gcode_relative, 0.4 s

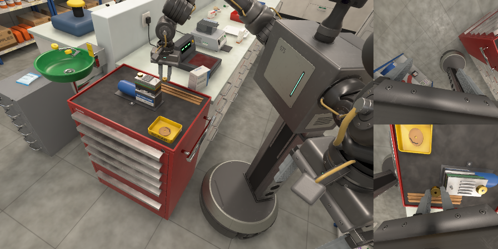R 545 -198 1065, 0 0 -100, 94 -35 0, 24. L 420 478 1256, 0 0 -100, 0 -100 0, 110. Camera 664 564 1576, -22 -66 -72, -97 21 10

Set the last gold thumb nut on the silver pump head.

T1 G91 G1 X27.1 Y-17.0 Z13.4 A0.2 B0.0 C39.3 S0.2
